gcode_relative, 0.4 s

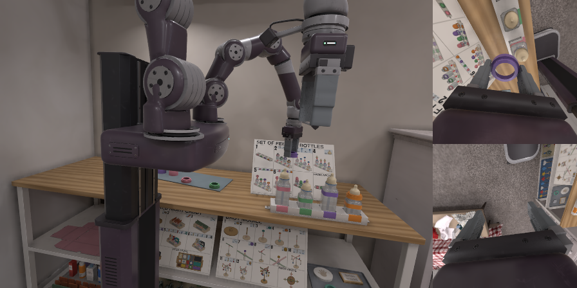R 331 -247 440, 0 0 -100, 0 100 0, 94. L 393 387 250, -1 1 -100, -52 -85 0, 57. Base. Camera 239 -675 455, -17 97 -17, 98 18 5

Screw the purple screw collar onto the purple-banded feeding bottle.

T2 G91 G1 X93.1 Y-27.5 Z-4.5 A-0.1 B0.4 C4.4 S46.8
